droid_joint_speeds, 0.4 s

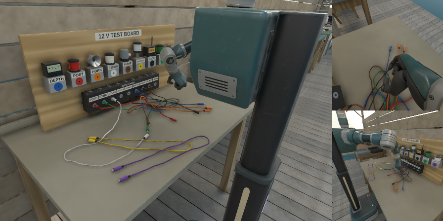R joints 87 59 -116 104 -117 89 29, 485 -367 125, 51 -21 -83, -76 -57 -32, 15, tips 17 26 106, 17 68 108, 7 44 74, -10 40 66, -22 39 60. Torso joints 759. Base. Camera -169 574 557, 53 -71 -46, -78 -62 5

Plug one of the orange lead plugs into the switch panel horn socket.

[-0.09, -0.03, 0.02, -0.24, 0.61, 0.18, 0.55, 0.85, 0.000, 0.000, 0.000, 0.000, 0.000, 0.000, 0.000, 0.000, 0.000, 0.000, 0.000, 0.000, 0.000, 0.000, 0.000, -0.004, 0.000, 0.000, 0.000]
